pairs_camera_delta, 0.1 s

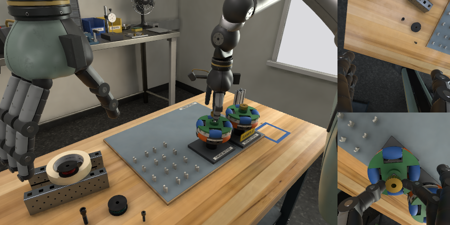R 151 -1 728, -1 88 48, 10 -48 87, 24, tips 0 -22 145, 23 79 145, 0 20 146, -23 84 143. L -135 25 314, 0 87 49, 58 -39 71, 126, tips 0 76 145, 23 -74 147, 0 -74 147, -23 -74 147. Base. Camera 513, 0 -87 -49

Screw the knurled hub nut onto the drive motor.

R: position x=+1 y=+3 z=+2 grip=-15 thumb thumb_x=+0 thumb_y=+10 thumb_z=-3 index index_x=+0 index_y=+1 index_z=+0 middle middle_x=+0 middle_y=-16 middle_z=-5 ring ring_x=+0 ring_y=+0 ring_z=+0 | L: position x=+0 y=+0 z=+0 | base forward=+0 left=+0 turn_left=+0.0
